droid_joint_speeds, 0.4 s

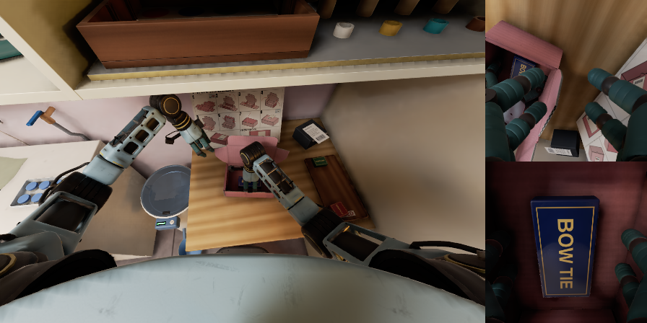R joints 20 -1 -37 78 11 -95 39, 434 -33 884, 0 0 -100, 100 -4 0, 99, tips 18 -58 131, 19 57 131, -19 58 132, -19 -58 132. L joints 43 34 -42 90 67 -91 -119, 509 146 1041, 0 -34 -94, 91 38 -14, 38, tips 19 27 131, 19 -27 131, -19 -27 131, -19 27 131. Torso joints 870. Base. Head 0 58. Camera 123 1 1556, 53 0 -85, 0 -100 0

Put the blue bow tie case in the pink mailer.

[-0.01, 0.06, 0.09, 0.52, 0.03, -0.50, 0.09, 0.31, 0.001, 0.038, 0.004, 0.000, -0.041, 0.003, 0.000, -0.043, 0.003, 0.000, 0.042, 0.003, 0.00, 0.00, 0.00, 0.00, 0.00, 0.00, 0.00, 0.66, 0.000, 0.000, 0.000, 0.000, 0.000, 0.000, 0.000, 0.000, 0.000, 0.000, 0.000, 0.000, 0.000, 0.000, 0.000, 0.000, 0.00, 0.00]
